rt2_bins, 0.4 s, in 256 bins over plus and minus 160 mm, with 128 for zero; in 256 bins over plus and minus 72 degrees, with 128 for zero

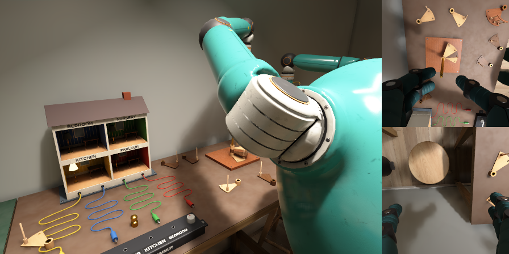R 498 -451 958, 0 0 -100, 0 100 0, 126, tips 0 -75 146, 12 74 147, -12 74 147. L 492 -135 1077, 0 0 -100, -100 0 0, 30, tips 0 24 145, 12 -23 147, -12 -23 147. Base. Camera -120 506 1183, 81 -52 -29, -55 -84 -2

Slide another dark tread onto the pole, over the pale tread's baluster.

0 128 128 128 128 128 128 0 128 128 128 128 128 128 128 128 128 128 128 128 128 128 128 194 128 128 128 128 128 128 128 128 128 115 98 128
